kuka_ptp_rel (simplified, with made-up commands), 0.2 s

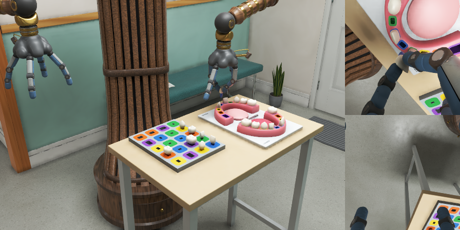R joints 74 77 -91 121 78 -96 -44, 557 -377 231, 0 0 -100, 0 100 0, 195, tips 0 -110 179, 109 0 179, 0 109 179, -109 0 179. L joints 78 85 -116 132 68 -75 -76, 453 350 119, 0 0 -100, 70 71 0, 8, tips 0 14 178, 115 0 177, 0 -13 178, -126 0 173. Torso joints 410. Base. Camera 1859 -44 689, -89 11 -43, 13 99 -2

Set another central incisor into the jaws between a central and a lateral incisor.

L: PTP_REL {A1 -0.30, A2 -1.02, A3 -1.19, A4 -0.90, A5 -1.39, A6 0.44, A7 -0.01}
L: GRIP(0.0)
